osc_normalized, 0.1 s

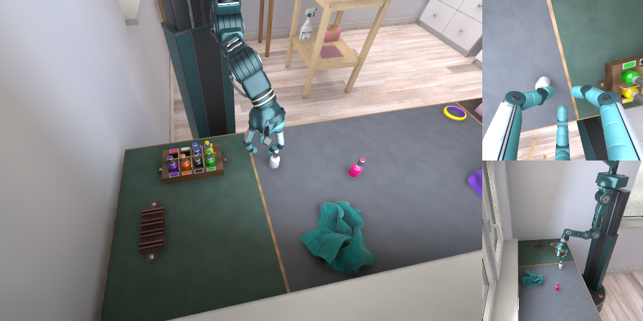R 380 -107 102, 0 -5 -100, -95 -32 2, 32, tips 0 -24 152, 21 12 152, -21 12 153. Base. Camera 689 -418 622, -47 36 -80, 61 79 -1

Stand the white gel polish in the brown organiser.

[0.043, 0.067, -0.009, 0.015, -0.008, 0.039, 0.57, 0.000, 0.000, 0.000, 0.000, 0.000, 0.000, 0.000, 0.000, 0.000, 0.000, 0.000, 0.000]
